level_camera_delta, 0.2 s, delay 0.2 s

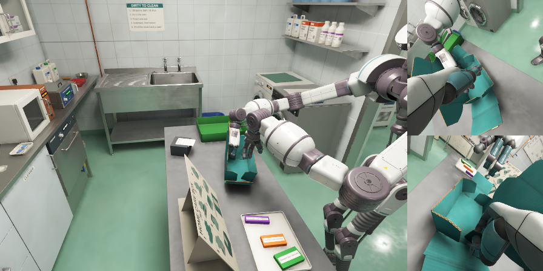R 177 810 1174, -13 99 1, -22 -2 -97, 0, tips 24 46 133, 28 65 135, 9 56 77. L 226 677 932, -17 93 -33, -3 -34 -94, 0, tips 83 -118 99, 33 -101 130, 7 -108 140. Base. Camera 843, 0 50 87, 100 -1 0

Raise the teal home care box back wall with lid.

R501512499500499499501t503514494i503488493m500500501 L504527485500500500500t501501500i500500499m500502497
